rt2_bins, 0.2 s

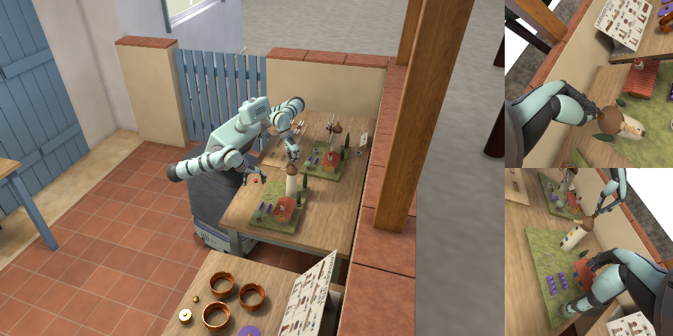R 472 -334 202, 0 0 -100, 71 71 0, 69, tips 13 -2 105, 20 80 105, 5 80 105. L 556 -134 234, 0 0 -100, -96 27 0, 0, tips 13 -38 103, 20 -41 105, 5 -40 104. Base. Camera 1211 -1339 1231, -47 64 -60, 82 57 -4

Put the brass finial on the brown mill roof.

0 128 128 128 128 128 128 38 128 128 128 128 128 128 128 128 128 127 127 123 128 128 128 255 129 127 127 127 130 127 128 128 128 128 128 128
